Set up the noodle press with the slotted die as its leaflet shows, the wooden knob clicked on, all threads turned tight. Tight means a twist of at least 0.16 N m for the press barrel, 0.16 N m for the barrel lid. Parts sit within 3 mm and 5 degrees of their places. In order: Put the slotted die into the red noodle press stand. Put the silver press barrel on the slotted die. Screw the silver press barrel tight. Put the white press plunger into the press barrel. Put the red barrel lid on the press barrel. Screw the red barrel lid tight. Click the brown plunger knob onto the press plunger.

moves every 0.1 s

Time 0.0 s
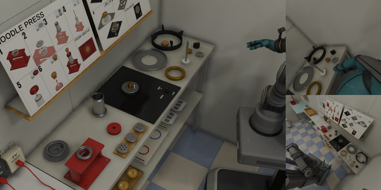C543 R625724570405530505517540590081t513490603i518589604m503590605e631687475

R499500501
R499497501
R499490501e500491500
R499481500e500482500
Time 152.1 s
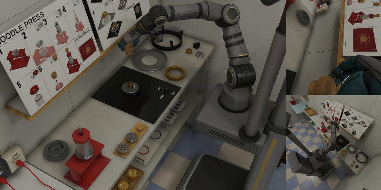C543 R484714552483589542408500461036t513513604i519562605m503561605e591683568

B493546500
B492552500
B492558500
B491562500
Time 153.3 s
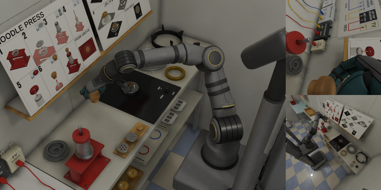C543 R454714475483589542408501461036t515513605i519562605m504560605e561683493

B492552500
B493546500
B494538500
B496530500
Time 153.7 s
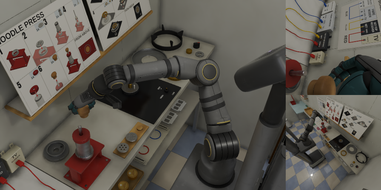C543 R447714458483589542408501461036t515513605i519562605m504560605e554683474

B497522500
B498513500
hold
Rt502533489i498478493
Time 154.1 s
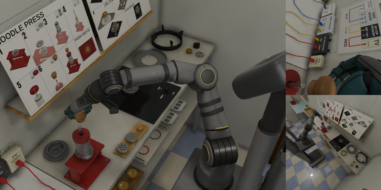C543 R446714454483589542408501461036t515513605i519562605m504560605e551683468

hold
hold
hold
hold
R497506500
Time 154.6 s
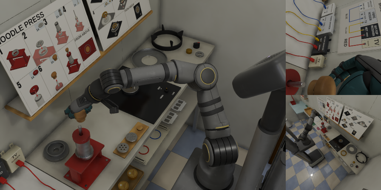C543 R446714454483589542408501461036t514513604i518562605m504560605e551683468

R494512499
R494516499
R496516499
R499511500499500501500t501533490
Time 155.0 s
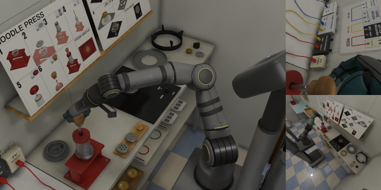C543 R444719453483589542408501461036t514513604i518562605m504560605e550684468

hold
hold
hold
R500500500
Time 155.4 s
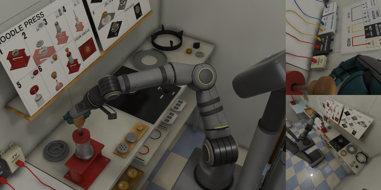C543 R444720453482589541408499461036t513513604i518562605m504561605e550684469

R500502500
R499504500501499500500
R499505500
R500505500
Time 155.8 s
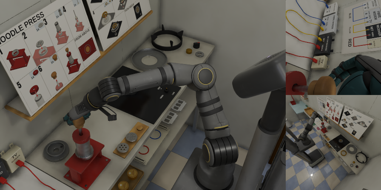C543 R444721453482589542408500460036t513513604i518562605m504561605e550684469

R500506501
R500506501
R500506501
R500505500
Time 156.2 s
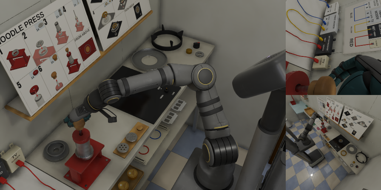C543 R444724453482589542408500460036t513513604i518562605m504561605e550684469

hold
R500501500
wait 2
R500501501
R500503501
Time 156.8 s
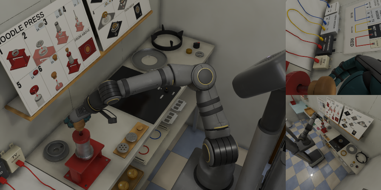C543 R444725453482589542408500460036t513513604i518562605m504561605e550684469

R501505501
R501506501
R501507500
R500509501
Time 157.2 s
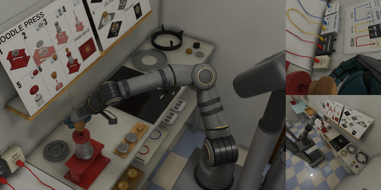C543 R444726453481589542408499460036t512513604i518562605m504561605e550684469

R500511501
R499513502
R499513502
hold
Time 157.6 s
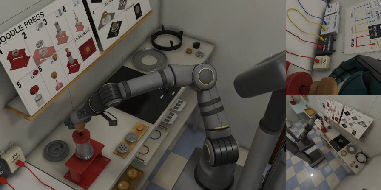C543 R444726452480589542408499460036t509512604i517561605m503561605e550684469

R499500502
hold
hold
hold
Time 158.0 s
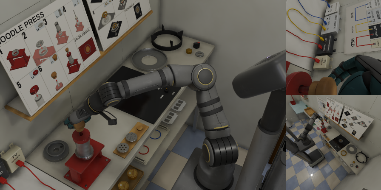C543 R444726453481589542408499460036t510512604i518561605m504561605e550684469

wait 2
R500502502
Rt503526494i499484496m500491497
Rt501509499i500495499m500497499
Rt500499500i500501500m500501500
Rt500499500i500501500
Rt500499500i500502500m500502500
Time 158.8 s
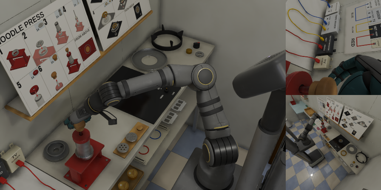C543 R444726453481589542408500460040t510510604i518563605m504562605e550684469

Rt500499500i500502500m500502500
Rt501496500i500506500m500506500
Rt502494500i500509500m500508500
Rt502497500i500506500
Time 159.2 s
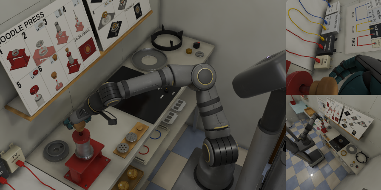C543 R444727453482589542408500460050t510506604i518569605m504568606e550684469

Rt502500500
R501497499t501500500i500502500m500504500
R504486494t501494500i500508500m500508500
R508472487t501493500i500509500m500509500
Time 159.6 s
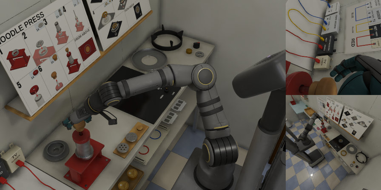C543 R444725452482589542408500460058t512504604i518574605m504574606e551684468

R513461480
R518456476
R523456473e511489489
R526459473e512490490
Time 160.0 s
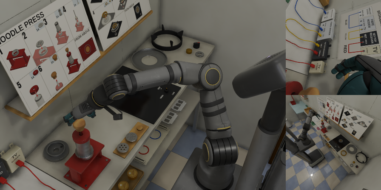C543 R450710444481589542408500460070t513499604i518581605m504581605e554679464

R526467477e511492492
R522475482e510494494
R514486490
hold
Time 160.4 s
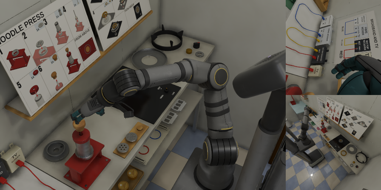C543 R459699436481589542408500460070t513498604i518581605m504581605e558677462

R501499500500500499500
hold
hold
hold
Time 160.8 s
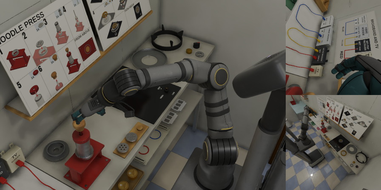C543 R459699436482589542408500460070t513498604i518581605m504581605e558677462

hold
hold
hold
hold
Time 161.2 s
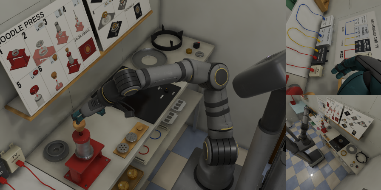C543 R459699436482589542408500460070t513498604i518581605m504581605e558677462

hold
hold
hold
hold
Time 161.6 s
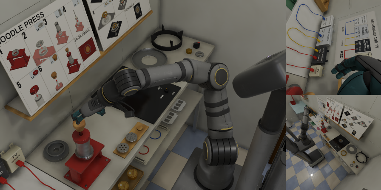C543 R459699436482589542408500460070t513498604i518581605m504581605e558677462

done
